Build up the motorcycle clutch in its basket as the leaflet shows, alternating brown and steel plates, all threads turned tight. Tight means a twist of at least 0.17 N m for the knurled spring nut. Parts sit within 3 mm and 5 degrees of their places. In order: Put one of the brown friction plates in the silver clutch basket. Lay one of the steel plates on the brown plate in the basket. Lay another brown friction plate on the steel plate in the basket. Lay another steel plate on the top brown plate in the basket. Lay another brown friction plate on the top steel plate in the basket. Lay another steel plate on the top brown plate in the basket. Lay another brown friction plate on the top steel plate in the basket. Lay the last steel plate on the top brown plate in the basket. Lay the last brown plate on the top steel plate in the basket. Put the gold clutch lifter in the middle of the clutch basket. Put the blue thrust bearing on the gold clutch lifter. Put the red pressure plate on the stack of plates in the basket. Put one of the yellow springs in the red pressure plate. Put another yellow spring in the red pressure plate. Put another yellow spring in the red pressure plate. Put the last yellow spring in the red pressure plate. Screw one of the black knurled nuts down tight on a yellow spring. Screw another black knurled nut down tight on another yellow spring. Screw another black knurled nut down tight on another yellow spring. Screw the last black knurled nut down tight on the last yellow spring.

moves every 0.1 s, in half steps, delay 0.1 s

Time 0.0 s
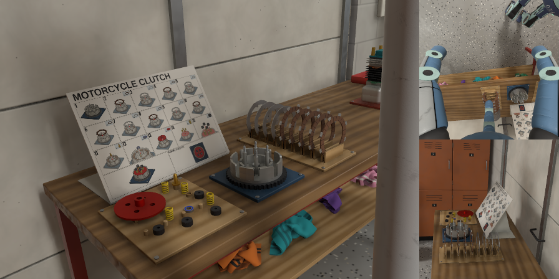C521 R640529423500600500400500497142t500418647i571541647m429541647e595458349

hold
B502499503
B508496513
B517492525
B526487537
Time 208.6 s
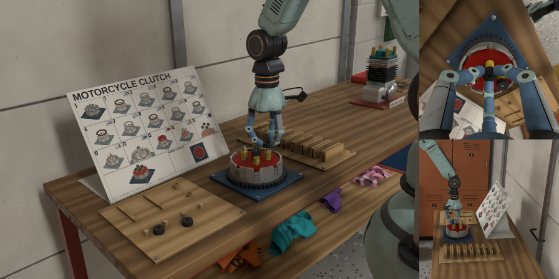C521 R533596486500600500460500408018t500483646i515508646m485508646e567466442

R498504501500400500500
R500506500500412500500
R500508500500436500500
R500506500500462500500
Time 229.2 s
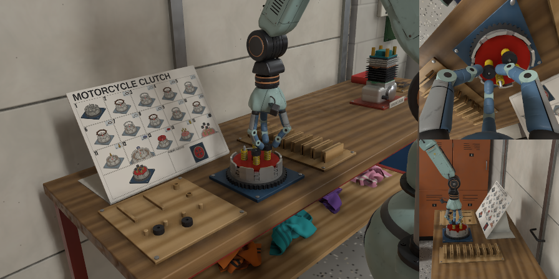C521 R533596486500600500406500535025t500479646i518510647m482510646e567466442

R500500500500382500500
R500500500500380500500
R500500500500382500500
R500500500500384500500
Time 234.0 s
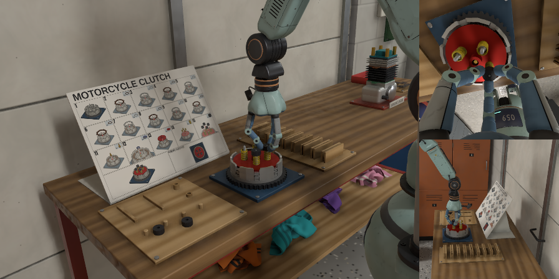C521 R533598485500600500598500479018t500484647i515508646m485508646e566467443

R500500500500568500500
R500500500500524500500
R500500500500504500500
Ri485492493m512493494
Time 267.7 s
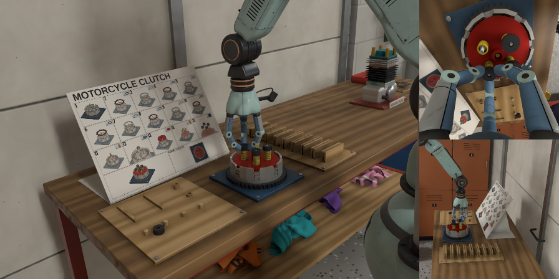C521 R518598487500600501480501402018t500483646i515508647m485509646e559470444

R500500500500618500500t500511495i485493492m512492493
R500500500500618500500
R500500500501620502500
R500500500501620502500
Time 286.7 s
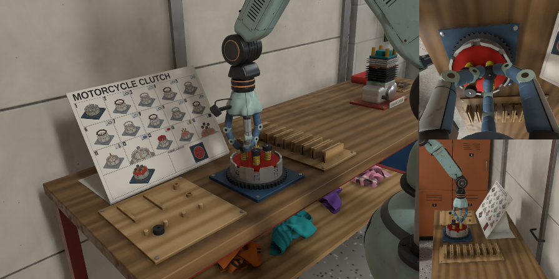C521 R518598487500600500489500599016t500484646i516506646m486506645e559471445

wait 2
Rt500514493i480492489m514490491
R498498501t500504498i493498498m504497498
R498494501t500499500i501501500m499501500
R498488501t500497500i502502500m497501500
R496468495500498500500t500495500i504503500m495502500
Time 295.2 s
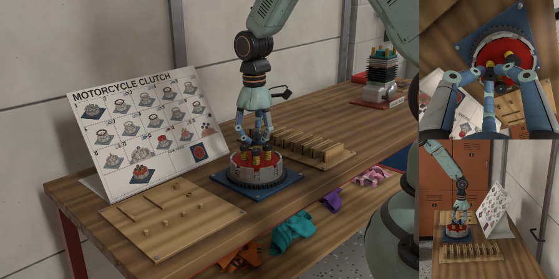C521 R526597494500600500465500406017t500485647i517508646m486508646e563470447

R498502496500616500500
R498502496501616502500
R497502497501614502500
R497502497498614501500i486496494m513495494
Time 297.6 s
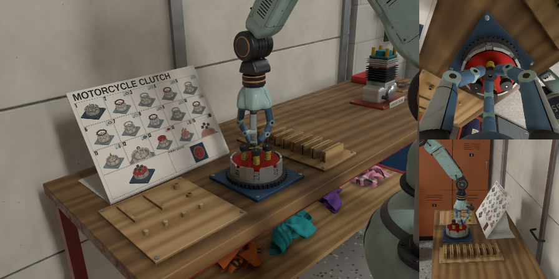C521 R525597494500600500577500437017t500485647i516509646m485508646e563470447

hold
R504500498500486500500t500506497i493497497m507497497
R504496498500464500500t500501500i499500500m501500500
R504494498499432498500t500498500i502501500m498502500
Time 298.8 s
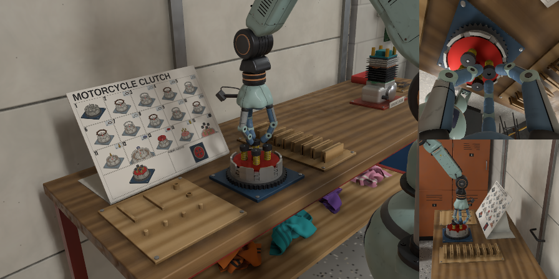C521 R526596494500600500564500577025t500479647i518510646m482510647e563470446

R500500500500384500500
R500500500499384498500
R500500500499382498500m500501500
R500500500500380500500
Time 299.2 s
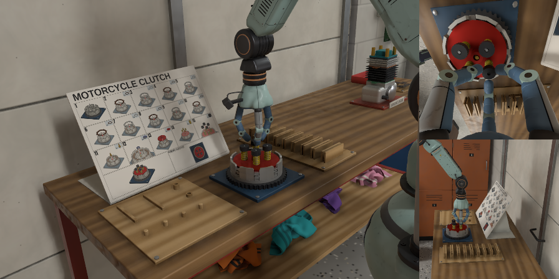C521 R526596494500600501491499600025t500479647i518510646m482510647e563470446

R500500500500382500500
R500500500499382498500
R500500500499382498500
R500500500500382500500
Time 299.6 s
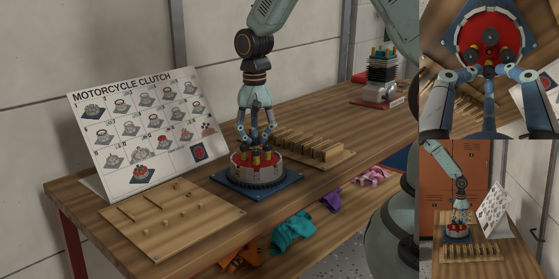C521 R526596494500600500411500545025t500479647i518510646m482511647e563470446

R500500500500382500500
R500500500499382498500
R500500500499382498500
R500500500500382500500
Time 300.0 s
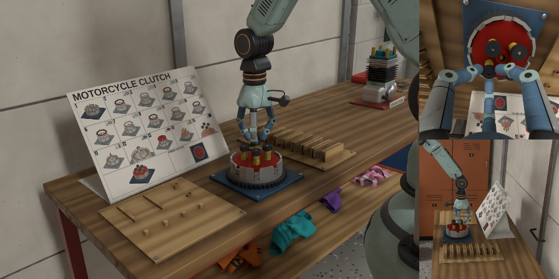C521 R526596494500600500409500458025t500479647i518510646m482511647e563470447

R500500500500380500500
R500502500500382500500
R500506500500382500500
R500508500500382500500
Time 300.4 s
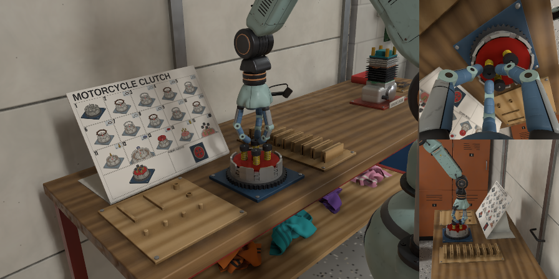C521 R526596494500600500465500406025t500479647i518510646m482511647e563470447

R500506500500390500500
R500504500500432500500
hold
R500500500500496500500
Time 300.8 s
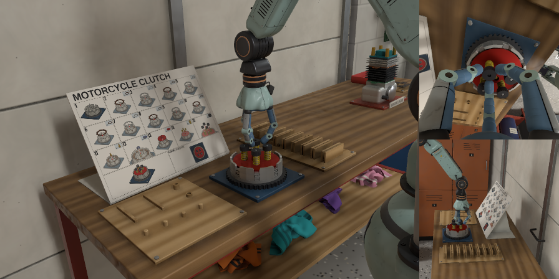C521 R526597494500600500547500412025t500479647i518510646m482511647e563470447

hold
hold
Rt500506499i496498500m504497500
hold
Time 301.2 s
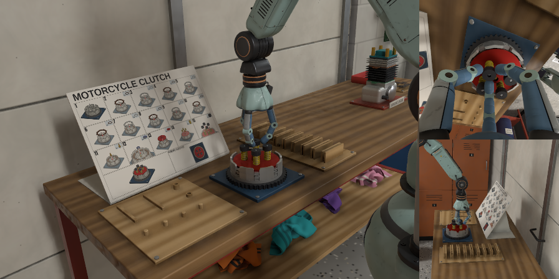C521 R526597494500600500549500413025t500479647i518510646m482511647e563470447

Rt500506500i496498500m504497500
Rt500502499i498499499m502499499
R500500500t500506497i493496496m508496496
Rt500510495i487493493m513493493
R500500500500502500500t500511494i486492492m514492492
R500500500500514500500i487492493
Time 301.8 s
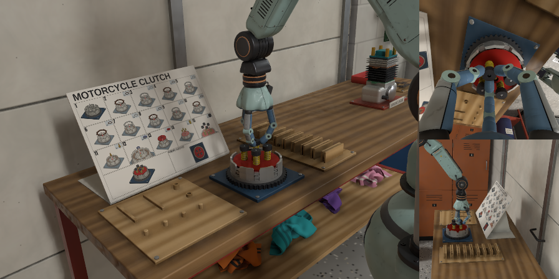C521 R526598494500600500548500412018t500483647i515509646m485509647e563470447

R500500500500532500500
R500498500500568500500m512491493
R500498500500600500500
R500498500500616500500
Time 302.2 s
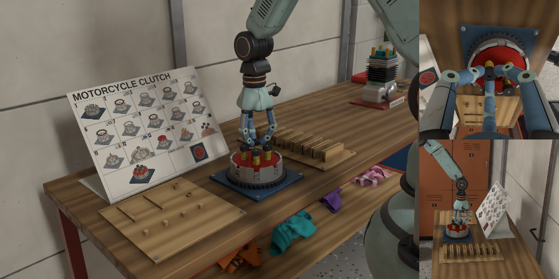C521 R526598494500600500512500401018t500483646i515509646m486509646e563470447

R500498500500618500500
R500498500500618500500
R500498500500618500500
R500498500500620500500
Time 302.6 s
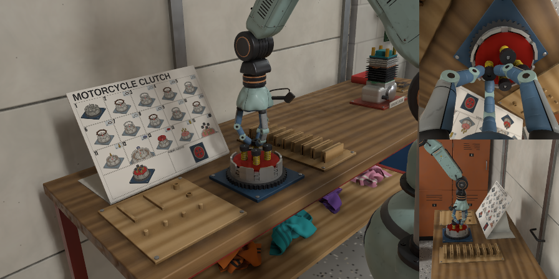C521 R526598494500600500431500428018t500483646i515508646m486509646e563470447

R500498500500620500500
R500498500500620500500
R500498500500620500500
R500498500500618500500
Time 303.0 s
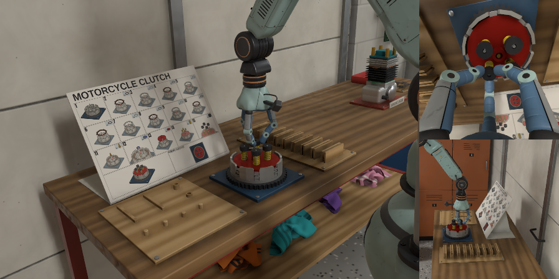C521 R526598494500600500400500510018t500483646i515508646m486509646e563470447

R500498500500618500500m511491493
R500498500500616500500
R500498500500618500500
R500498500501618502500
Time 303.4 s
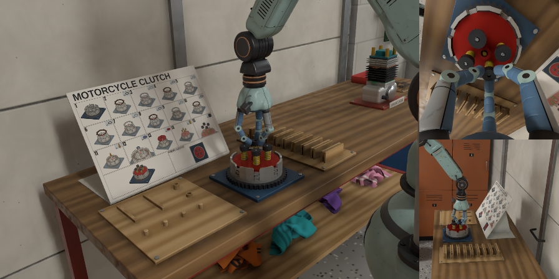C521 R526598494500600500445500584018t500483646i515508646m485509646e563470447

R500498500501618502500
R500498500500620500500
R498498501500620500500
R498498501500618500500
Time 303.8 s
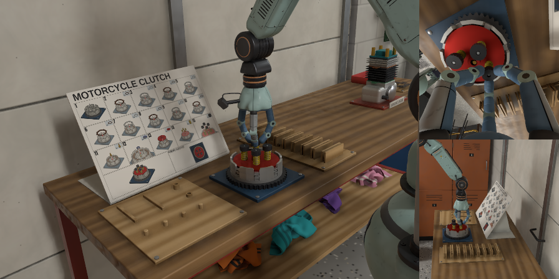C521 R526598494500600500532500595018t500483646i515508646m485508646e563470447

R500498500500618500500
R500498500500618500500
R498498501500620500500
R498498501502618499500
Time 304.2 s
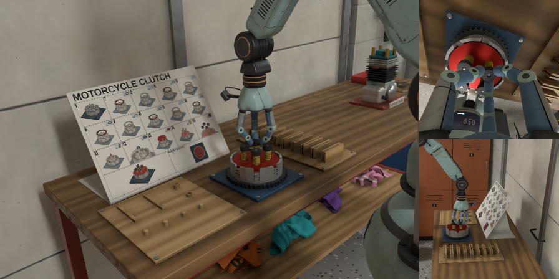C521 R526598494500600500594500535018t500483646i515509646m485508646e563471447

R500498500502620499500i489492494m512491493
R500498500501620502500
R498498501501610502500
R498496501500570500500
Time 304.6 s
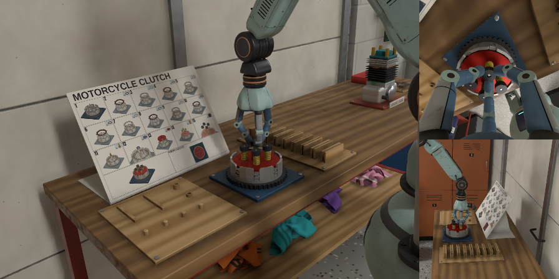C521 R526598494500600500586500449018t500483646i515509646m485509646e563470447

R498498501500524500500
hold
hold
R500494500500484500500t500508497i491493495m509492495
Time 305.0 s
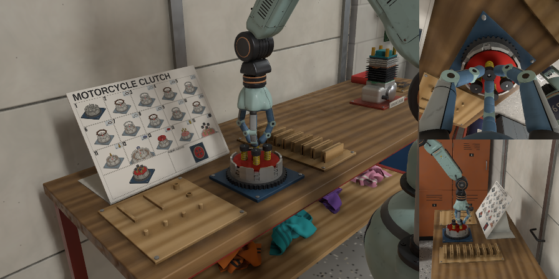C521 R526598494500600500574500432018t500483646i515509646m485509646e563470447

R500492500500462500500t500503499i497498499m503497499
R498490501500428500500t500499500i501500500m499501500
R498488501500398500500t500498500i502501500m499502500
R500492500500384500500
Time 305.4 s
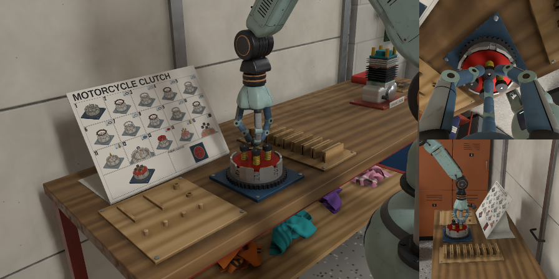C521 R526597494500600500590500457020t500483646i516510647m484509647e563470447

R502500499500382500500
R502502499500382500500t500499500i501500500m499501500
R500500500500380500500t500499500i501500500
R500500500500380500500t500499500
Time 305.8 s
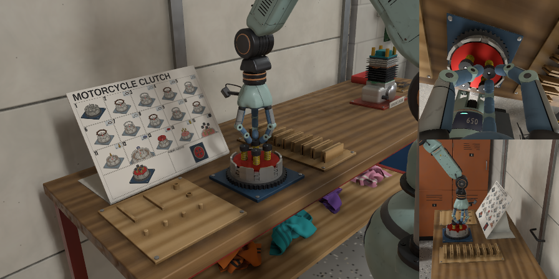C521 R526596494499600500586500551023t500481647i517510646m483510647e563470447

R500500500500380500500t500499500m499500500
R500500500499382498500t500499500
R500500500499382498500
R500500500500380500500
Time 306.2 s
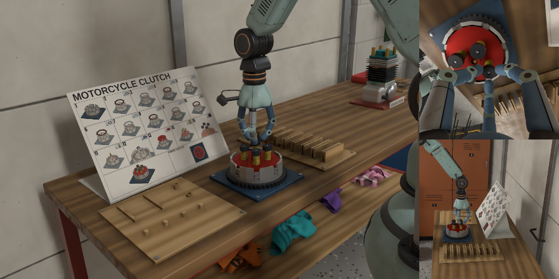C521 R526596494500600500524500597025t500480647i518510647m482510647e563470447

R500500500500382500500
R500500500500382500500
R500500500500382500500
R500500500500382500500
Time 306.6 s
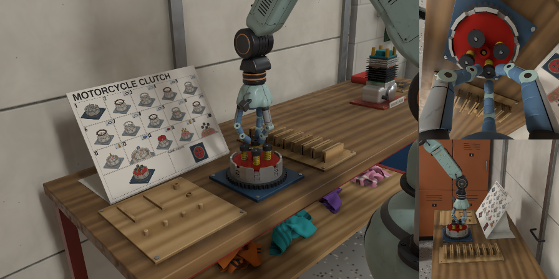C521 R526596494500600500430500572025t500479647i518510647m482510647e563470447

R500500500500382500500
R500500500500380500500
R500500500500382500500
R500500500501382497500
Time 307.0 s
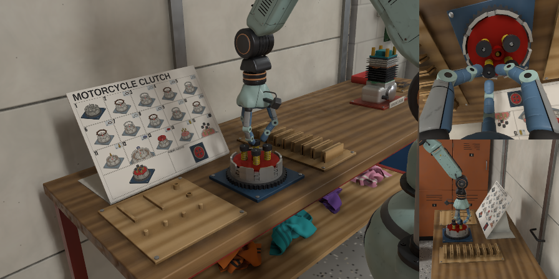C521 R526596494499600500400499502025t500479647i518510647m482510647e564470447

R500500500501382497500
R500500500500384500500
R500500500500382500500
R500502500500380500500
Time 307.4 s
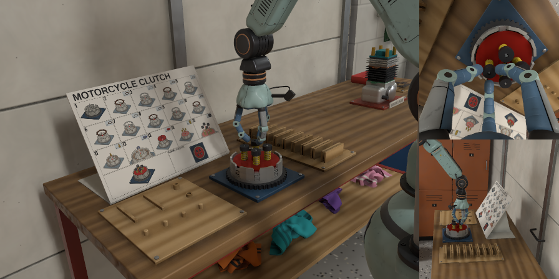C521 R526596494500600500444500417025t500479647i518510647m482510647e563470447

R500506500500380500500
R500508500500382500500
R500506500500390500500
R500504500500432500500
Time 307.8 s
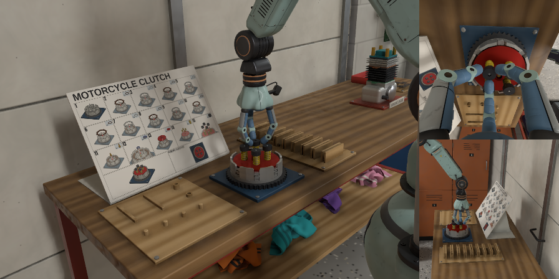C521 R526597494500600500530500405025t500479647i518510647m482510647e563470447

R500502500500476500500
hold
hold
Rt500505500i496498500m505497500
hold
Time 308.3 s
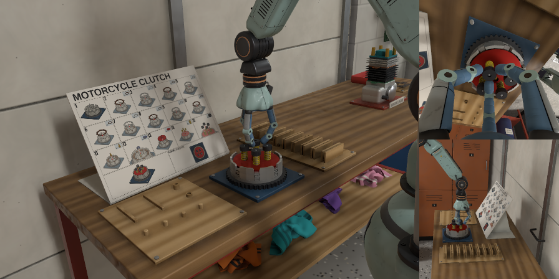C521 R526598494500600500549500413025t500479647i518510647m482510647e563470447

Rt500505500i496498500
Rt500502499i497498498m503498498
Rt500506497i492495496m508495496
Rt500510495i487493493m513493493
R500500500500502500500t500511494i486492492m514492492
R500498500500514500500
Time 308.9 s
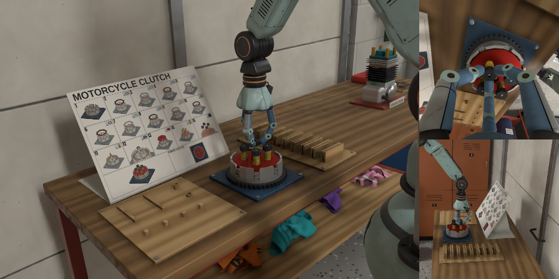C521 R526598494500600500548500412019t500483647i515509647m485508647e563470447

R500498500500532500500t500510495
R500498500500566500500
R500498500500600500500i486494493
R500498500500614500500
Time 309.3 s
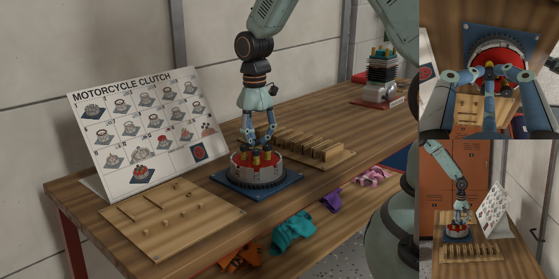C521 R526598494500600500522500403018t500483646i516507646m486509646e563470447

R499498498500620500500
R499498498500618500500
R500498500500618500500
R500498500500618500500i485496493m512491493
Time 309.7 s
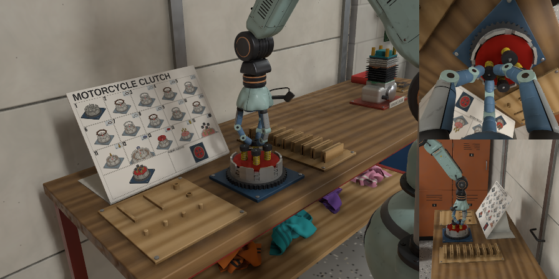C521 R526598494500600500448500414018t500483646i516507646m486509646e563470447

R498498501500618500500
R497498499500618500500
R498498501500620500500
R498498501501620502500
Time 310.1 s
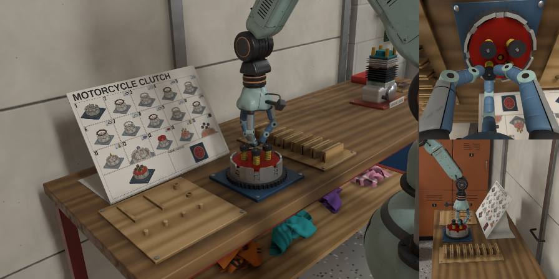C521 R526598494500600500400500498018t500483646i515508646m485508646e563470447

R498498501501618502500
R498500501500620500500
R498500501500620500500
R498498501500620500500
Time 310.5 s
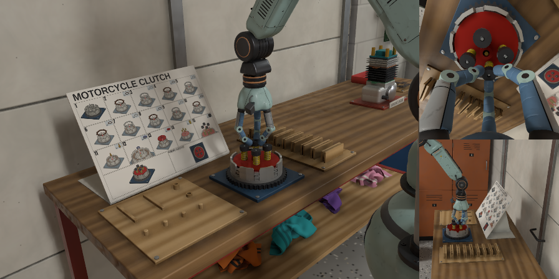C521 R526598494500600500436500577018t500483646i515508646m485508646e563471447

R500498500501618502500
R500500500501620502500
R500500500500620500500
R500498500500620500500
